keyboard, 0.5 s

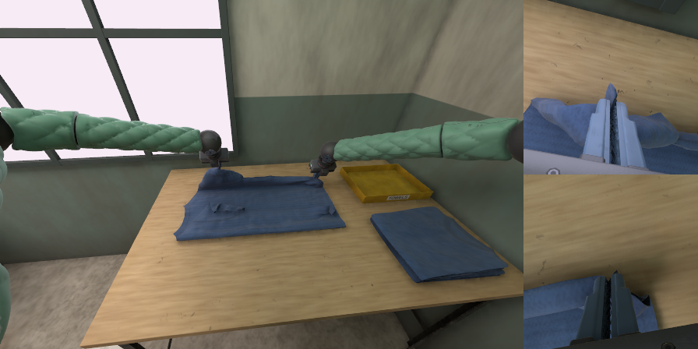R 277 562 774, -5 90 43, 100 0 10, 4. L -199 466 731, -6 81 58, 99 0 10, 4. Base. Head 8 35. Camera 629, 0 58 81, 100 0 0

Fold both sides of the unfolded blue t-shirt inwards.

R> d2 f3 s17 i6 j1 x4 L> d3 f9 s39 i3 z2
